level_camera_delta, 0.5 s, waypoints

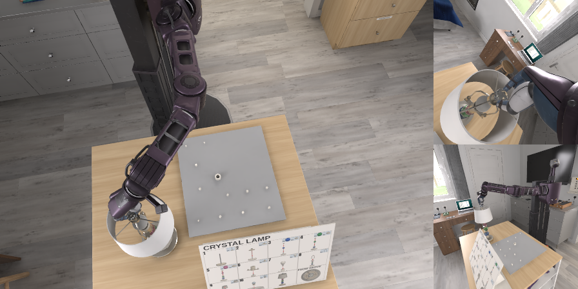R -252 835 188, 0 100 0, -89 0 -45, 11, tips 11 23 104, 13 55 105, 6 38 53, -9 36 47, -18 35 42. Base. Camera 1248, -3 91 42, 100 3 0

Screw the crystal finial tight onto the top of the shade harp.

R500500498500500500504t500496500i500504500m500500500r500499500l500500500 B500500500
